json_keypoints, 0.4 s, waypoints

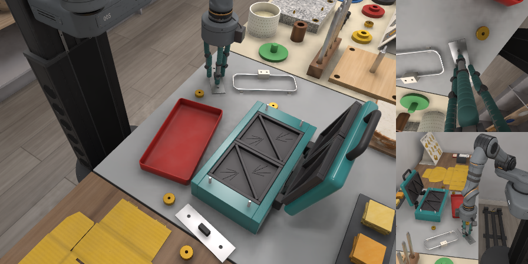R 383 165 21, 0 0 -100, -37 -93 0, 33. Base. Camera 748 -508 647, -35 54 -77, 84 55 1
{"arm": {"points": [383.3, 164.8, 140.6, 393.2, 189.4, 20.6, 373.7, 140.3, 20.6]}, "base": [0.0, 0.0, 0.000]}

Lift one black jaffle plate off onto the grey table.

{"arm": {"points": [395.9, 156.9, 226.2, 401.8, 182.5, 106.2, 389.1, 131.2, 106.3]}}
